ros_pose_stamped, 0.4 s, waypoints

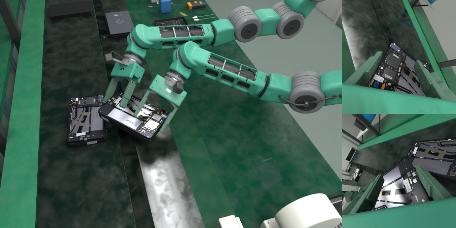R 757 -166 106, 61 62 -50, 46 -79 -41, 83. L 673 -54 100, 72 45 -54, 68 -61 40, 84. Base. Camera 828 520 781, -25 -63 -74, -93 36 1
right_pose: {position: {x: 0.7566, y: -0.1661, z: 0.1063}, orientation: {x: -0.857, y: -0.127, z: -0.399, w: 0.300}}
right_gripper: {position: 0.0833}
left_pose: {position: {x: 0.6732, y: -0.0544, z: 0.0999}, orientation: {x: -0.758, y: -0.440, z: -0.481, w: 0.015}}
left_gripper: {position: 0.0836}
base: {forward: 0.0000, left: 0.0000, turn_left: 0.000}

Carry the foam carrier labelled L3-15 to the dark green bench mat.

right_pose: {position: {x: 0.7541, y: -0.1580, z: 0.1053}, orientation: {x: -0.857, y: -0.124, z: -0.393, w: 0.309}}
right_gripper: {position: 0.0795}
left_pose: {position: {x: 0.6756, y: -0.0583, z: 0.1041}, orientation: {x: -0.755, y: -0.442, z: -0.484, w: 0.005}}
left_gripper: {position: 0.0800}
base: {forward: -0.1119, left: 0.0464, turn_left: -0.214}
